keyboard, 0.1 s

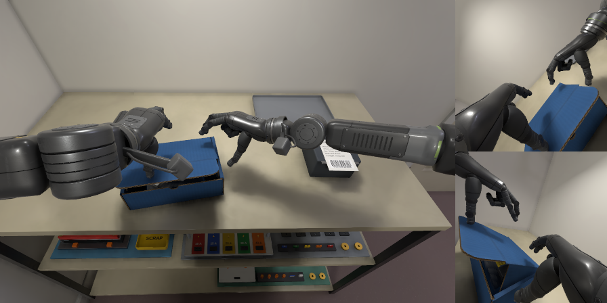R -18 403 397, -62 78 0, -64 -51 58, 89, tips 16 -9 123, 24 96 125, 7 94 125, -10 40 66, -21 39 59. L -139 337 325, -8 93 35, -15 33 -93, 96, tips 15 10 124, 23 -103 125, 7 -106 125, -10 -40 66, -21 -39 60. Base. Head -13 42. Camera 524, 1 73 68, 100 -2 0

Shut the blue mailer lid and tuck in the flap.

R> d6 r9 w13 k2 q2 l3 x7 thumb 0 1 0 L> d1 f12 s5
